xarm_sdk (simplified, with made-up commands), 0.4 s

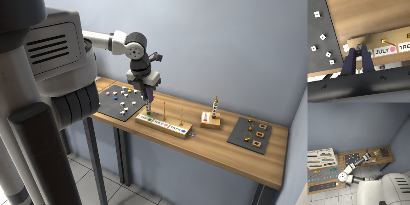R 599 95 899, 27 4 -96, 15 -99 1, 13. Base. Camera 50 -386 1323, 66 54 -52, 63 -77 -1
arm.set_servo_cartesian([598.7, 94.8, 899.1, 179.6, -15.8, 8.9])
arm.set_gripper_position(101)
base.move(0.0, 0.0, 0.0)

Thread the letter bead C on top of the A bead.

arm.set_servo_cartesian([597.6, 94.9, 897.6, 179.7, -15.5, 8.9])
arm.set_gripper_position(202)
